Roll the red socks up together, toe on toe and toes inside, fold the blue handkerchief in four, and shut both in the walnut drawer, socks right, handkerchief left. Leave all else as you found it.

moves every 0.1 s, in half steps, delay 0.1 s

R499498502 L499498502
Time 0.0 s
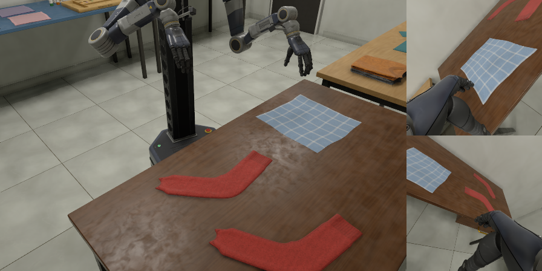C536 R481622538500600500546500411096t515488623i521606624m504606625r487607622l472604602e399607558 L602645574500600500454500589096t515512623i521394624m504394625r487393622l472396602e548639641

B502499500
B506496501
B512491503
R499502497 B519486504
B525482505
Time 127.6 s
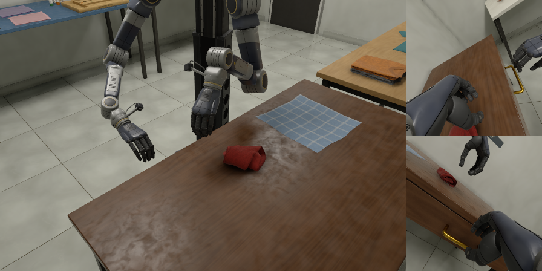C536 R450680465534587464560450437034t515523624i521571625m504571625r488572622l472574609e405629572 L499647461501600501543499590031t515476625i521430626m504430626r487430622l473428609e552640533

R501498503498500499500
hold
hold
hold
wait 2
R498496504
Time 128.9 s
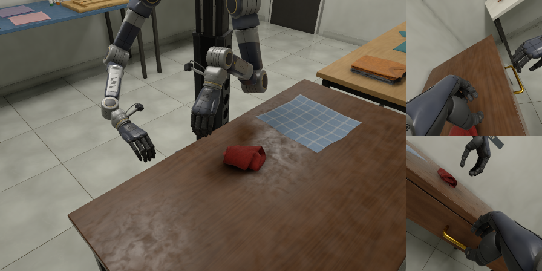C536 R450681465535586464560450438034t515523624i521571625m504571625r488572622l472574609e406629572 L499647461500600501543499590031t515476625i521430626m504430626r487430622l473428609e552640533

R517540484
R518542484
R516538485
R514534489
R511528490
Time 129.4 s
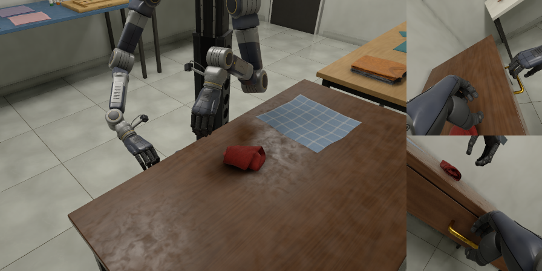C536 R454692461535586464560450437034t515523624i521571625m504571625r488572622l472574609e413630564 L499647461501600501543499590031t515476625i521430626m504430626r487430622l473428609e552640533

R508522493
R507514494
R505506498
hold
R501498503
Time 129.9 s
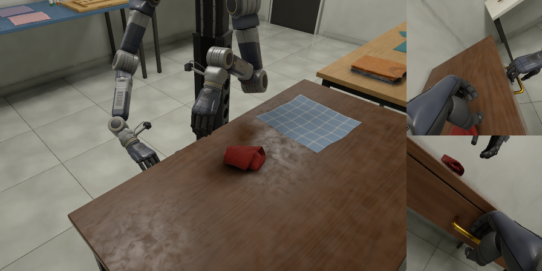C536 R457697459535586464560450437033t515523624i521571625m504570625r488572622l472574609e418629558 L499647461500600501543499590031t515476625i521430626m504430626r487430622l473428609e552640533

hold
Rt500505500i500497501m500497501r500495500l500496500
Rt500506500m500496501
Ri500496500m500496500r500494500l500496500
Rt500505500i500493500m500494500r500494500l500495500
Rt500504500m500494500r500494500l500495500
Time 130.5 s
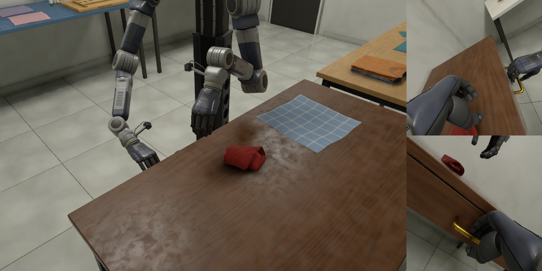C536 R457697459535586464560450437024t515528624i521568626m504567625r488566622l472570609e418630559 L499647461500600501543499590031t515476625i521430626m504430626r487430622l473428609e552640533

Rt500504500i500494500r500494500l500494500
Rt500504500i500493500m500494500r500494500l500494500
Rt500504500i500494500m500494500r500494500l500494500
Rt500504500i500493500m500494500r500499499l500494500
Rt500505500i500493500m500494500l500494500
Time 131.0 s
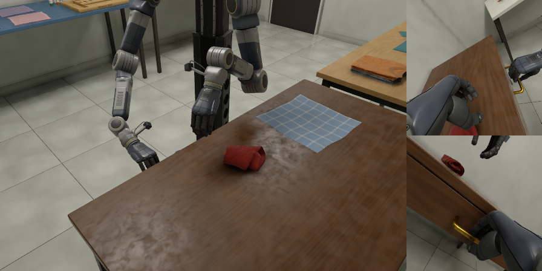C536 R457697459535586464560450438008t515534624i521558626m504557626r488559623l472560610e418630558 L499647461500600501543499590031t515476625i521430626m504430626r487430622l473428609e552640533

Rt500505500i500497499m500494499l500494500
Rt500505500i499499499m500499499l501499499
Rt500502499i499495498m501498499l501498499
Rt501512495i499489497m501495498r500499500l501497499
Rt503522490i499482494m501491496r500497499l500498499
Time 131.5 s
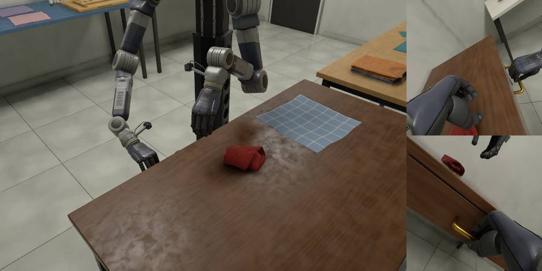C536 R457697459535586464560450438002t515538625i521556626m504555626r488559621l472557609e418629558 L499647461500600501543499590031t515476625i521430626m504430626r487430622l473428609e552640533

R496500505t504529486i498479492m501489495r500496499l501497499
R492500507i498480491m500491495
R485498517i496480491
R473498529t503527487i496479491r500497499
R454498547r501496499e469510547
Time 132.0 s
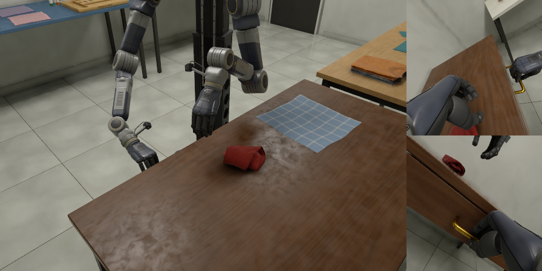C536 R455697460534587464560450438000t515541623i523554627m503552625r487558621l472557609e417630561 L500647461500600501543499590031t515476625i521430626m504430626r487430622l473428609e552640533

R439498564e464512563
R429498575
R425498579
R422498580
R422498580e485506568
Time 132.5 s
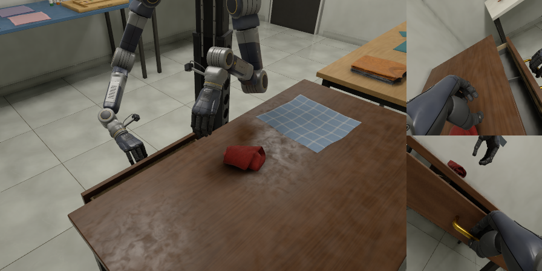C536 R439697478534586463560450438000t515541623i524555627m503552625r488558622l472557609e411634579 L499647461500600501543499590031t515476625i521430626m504430626r487430622l473428609e552640533

R422498580
R422498580i496478490r500495498
R421498582
R422498580e493496548
R425496575e487492541
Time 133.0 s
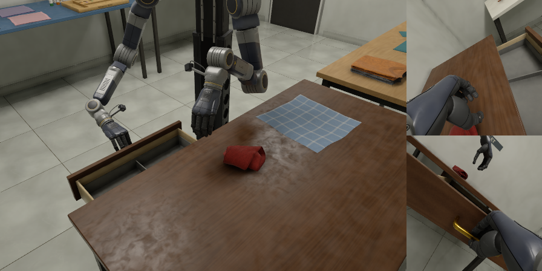C536 R422697495535586463560449438000t514541623i520554626m503552625r487557622l471557609e410635592 L499647461500600501543499590031t515476625i521430626m504430626r487430622l473428609e552640533

R430496569
R441498559
R454498547
R467496533
R476496522
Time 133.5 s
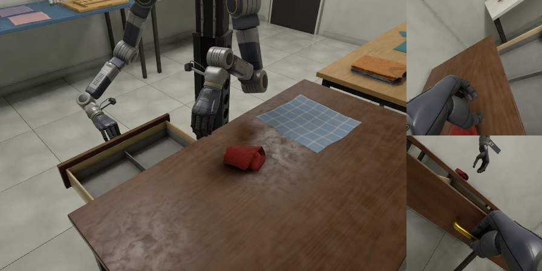C536 R409697509535586463560449438000t514541623i520554626m503552625r487557622l471557609e409634599 L499647461500600501543499590031t515476625i521430626m504430626r487430622l473428609e552640533

R484496515
hold
hold
hold
R489488508t502513495i500489496m501496498r500497499l501498500 Lt500508500i500492500m500492500r500492500l500492500
R488476512t499500500i500499500m500499500r500499500l500500501 Lt500516500i500484500m500485500r500488500l500483500
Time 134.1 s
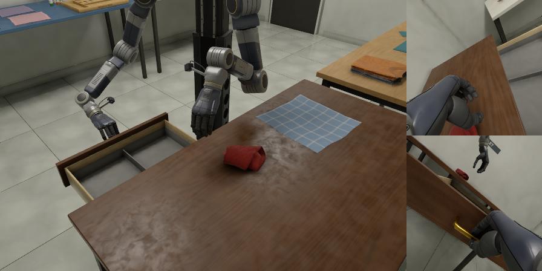C536 R408697510535586464560450438000t514541623i520554626m503552625r487557622l471557609e409634600 L499647461500600501543499590031t515477625i521430626m504430626r487430622l473428609e552640533

R482456516t500499500i500501500m500501500r500502500l500502500e495494524 Lt500523500i500477500m500482501r500480500l500481498
R478434518502502501500t500499499i500503500m500502499r500503499l500501499e493490534 Lm500483500r500484500l500487498
R481418517505502504500t501502498i499502499m500499497r500504500l500505499e494490537 Lm500489499r500487499
R493412510507500508500t501492500i500510499m500510499r500509500l500507500e493488534 Ll500497499
R503408499513504510500t501482501i500515499m501513499r501512500l501516500e490486531 Li500499500r500497500l500498499
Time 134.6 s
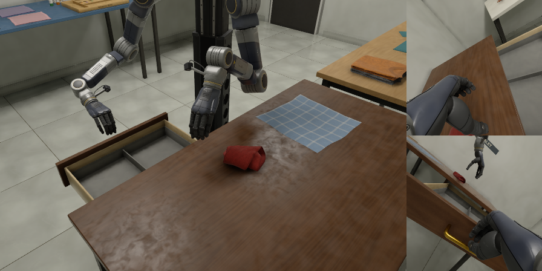C536 R403680514531589467561454436008t514536623i519560626m502557625r487563622l471562609e408632609 L499647462501600501543499590079t515500625i521406626m504406625r487406621l473406608e552640533

R515408492517510510500t501475501i501517499m501522500r501516500l502518501e487486527 Ll500498499
R531424481518524509500t500472501i501523500m501524501r500521501l499525500e502496523 L502502501
R548444469519540507500t500476500i501524500m501526501r500524500l499522497e519506516 L502504501
R561458460520552505500t500486500r500515500l501514497 L504504502
R568464455521558503500r500508499l502506498 L503506499
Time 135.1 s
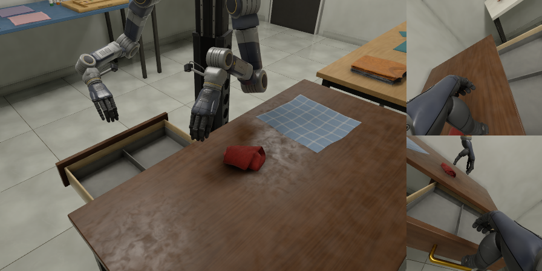C536 R412663508516596477543472414077t515501625i520593626m504592626r488593622l471592608e410632614 L499648461501600501543499590080t515501625i521405626m504406625r487405622l473407608e552640533

R567468452519558502500e546530464 L503506499
R564470453518558504500e561538441 L503506499
R554474461516552503500e555532435 L503504499
R543480470514544502500e522516440 L502504501
R537484473512538503500e493504439
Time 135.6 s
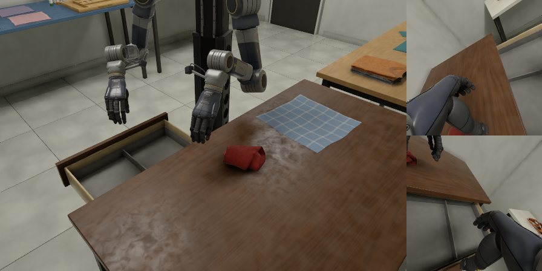C536 R427656497506599487501487401080t515499625i520595626m504594626r488595622l473594607e421639603 L500649461500600501543499590080t515501625i521405626m504406625r487405622l473407608e551640534

R535484472512536503500e471494431 L499502502
R538484471513538502500e448480413 L500502500500498500500
R541482470513538502500e438464398 L500504500
R538482471510534502500 L502504501
R533484478508526502500 L502502501
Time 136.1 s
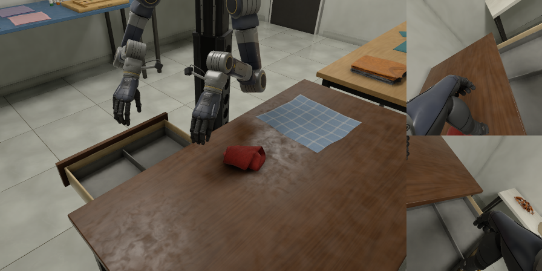C536 R436652490501600498467498406080t515499625i520595626m504594626r488595622l473594607e411635582 L499650461500600501542499591080t515501625i521406626m504406625r487405622l473407608e551640535

R523490489504516500500
R510496498502506501500
hold
hold
hold
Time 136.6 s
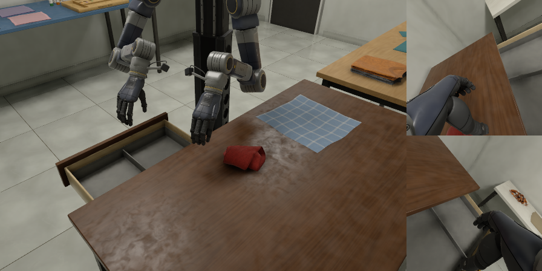C536 R440650487500600501458501409080t515499625i520595626m504594626r488595622l473594607e410631570 L500650460500600501542499591080t515501625i521406626m504406625r487405622l473407608e551640535

hold
B500500501
B500501505
B500502513
B500503523
B499504532
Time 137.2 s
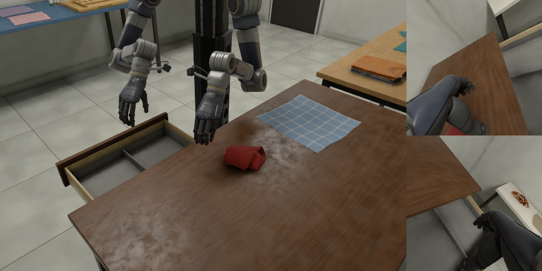C536 R443650486500600501460501408080t515499625i520595626m504594626r488595622l473594607e411632569 L503650460501600501540499592080t515501625i521405626m504406625r487405622l473407608e552640536

B499505540
B499506547
B499507554
B499508561
B499509567
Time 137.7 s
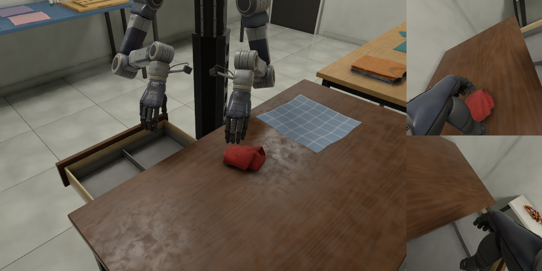C536 R465650477500600501477501403080t515499625i520595626m504594626r488595622l473594607e418632554 L529650462500600501523499597080t515501625i521405626m504406625r487405622l473407608e563640545

B499509572
B498510576
B498510578
B498510580
B498510582
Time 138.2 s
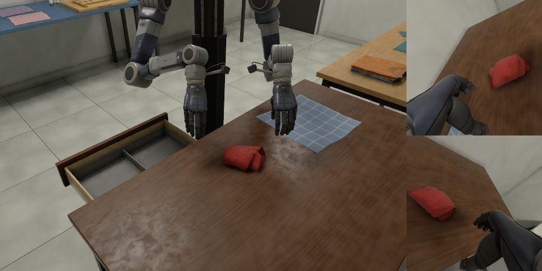C536 R502650471500600501505501400080t515499625i520595626m504594626r488595622l473594607e436632533 L568650475500600501495499600080t515501625i521405626m504406625r487405622l473407608e577640563

B498511582
B499511580
B499510578
B498510575
B498509571
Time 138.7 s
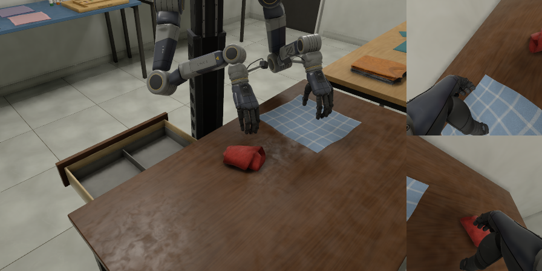C536 R544651476499600501535501406080t515499625i520595626m504594626r488595622l473594607e461632515 L605651499499600501465499594080t515501625i521405626m504406625r487405622l473407608e587640586

B499509566
B499508561
B499507554
B499506547
B499505539
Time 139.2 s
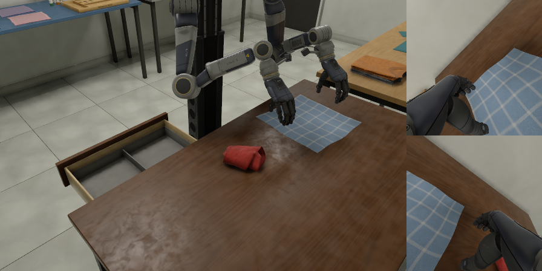C536 R573651489499600501555501417080t515499625i520595626m504594626r488595622l473594607e485632507 L627651526499600501445499583080t515501625i521406626m504406625r487405622l473407608e589640607

B499504530
B500503521
B500502513
hold
hold
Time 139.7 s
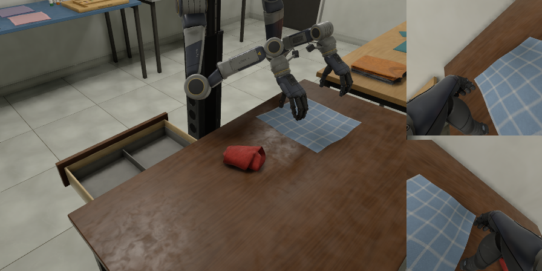C536 R583650495499600501563501422080t515499625i520595626m504594626r488595622l473594607e495632506 L634651537499600501437499578080t515501625i521406626m504406625r487405622l473407608e589640616

hold
hold
hold
R498516499m500499500r500499500l500498501 L498516499t500499500i500501500m500502500r500501500l499502501
R496536498t500503500i501496500m500496500r500495500l500495502 L497536496t500496500i500504500m500505500r500504500l499506501
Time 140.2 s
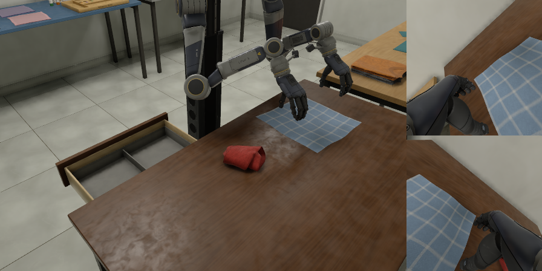C536 R583651495499600501563501422080t515499625i520595626m504594626r488595622l473594607e495632506 L633651537499600501437499578080t515501625i521406626m504406625r487405622l473407608e589640616

R494558495500502500500 L494558493500502500500m500505500
R493570492t500503500i500496500m500495500r500495500l500495501 L494570490t500496500i500504500m500505500r500504500l500506500
R494564493t500503500i500496500m500495500r500495500l500496500 L495564491498502499500t500496500i500504500m500505500r500505500l500505500
R496550498t500503500i500496500m500495500r500495500l500496500e483510521 L498550495t500496500i500504500m500505500l500506500
R497536501498502499500t500503500i500496500m500495500r500495500l500496500e490506513 L498536499t500496500i500504500m500505500r500505500l500506500
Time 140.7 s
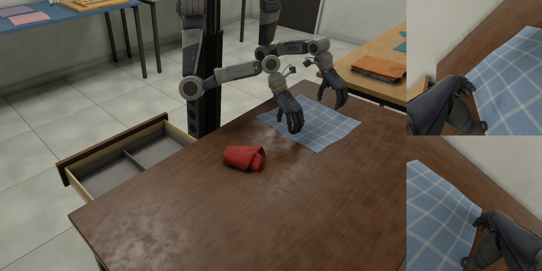C536 R581667493499600501562501421070t515503625i521589626m504588626r488588622l473586609e490636513 L633667534499600501439499579068t515495625i521412626m504413625r487411622l472417609e577642615

R498526499t500503500i500496500m500495500r500495500l500495500e494504508 L499526502t500496500i500504500m500505500r500505500l500506500
R499514502t500503500i500496500m500495500r500495500 L499514502t500496500i500504500m500505500r500505500l500506500
R499506502t500503500i500496500m500495500r500495500l500496500 Lt500496500i500504500m500505500r500505500l500506500
Rt500503500i500496500m500495500r500495500l500496500 Lt500496500i500505500m500505500r500505500l500506500
Rt500504500i500495500m500495500r500495500l500496500 L499504502t500496500i500505500m500505500r500505500l500506500
